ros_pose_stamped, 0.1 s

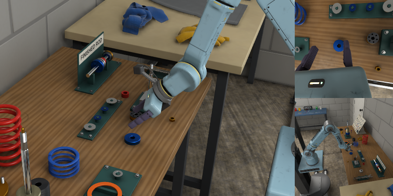R 589 65 91, 69 15 -71, 22 -98 0, 72. Camera 197 1211 860, 26 -82 -51, -94 -33 6
pose: {position: {x: 0.5892, y: 0.0655, z: 0.0911}, orientation: {x: -0.918, y: -0.103, z: -0.381, w: 0.041}}
gripper: {position: 0.0720}

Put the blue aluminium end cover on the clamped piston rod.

pose: {position: {x: 0.5892, y: 0.0655, z: 0.0901}, orientation: {x: -0.918, y: -0.102, z: -0.381, w: 0.041}}
gripper: {position: 0.0590}
